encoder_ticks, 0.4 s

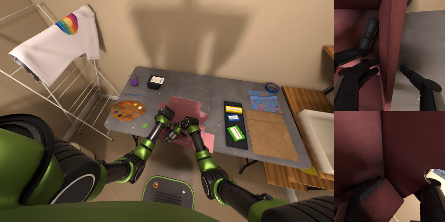R joints -22 11 73 28 -69 -142, 432 88 789, -52 62 -59, -77 -5 63, 35, tips 0 -22 143, 12 31 146, -12 30 146. L joints -17 8 86 -30 -92 -78, 531 120 786, 12 -20 -97, 11 98 -19, 45, tips 0 31 145, 12 -31 147, -12 -31 147. Torso joints 656. Base. Camera 101 15 1650, 54 12 -83, 21 -98 0
1797,2173,2881,2362,1268,438,35,0,-22,143,12,31,146,-12,30,146,1858,2137,3026,1708,1002,1164,45,0,31,145,12,-31,147,-12,-31,147,656,0,0,2048

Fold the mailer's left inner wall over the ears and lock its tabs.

1799,2174,2879,2365,1270,435,66,0,-45,146,12,38,147,-12,36,147,1859,2139,3022,1708,1004,1164,45,0,32,145,12,-31,146,-12,-30,147,656,0,0,2048
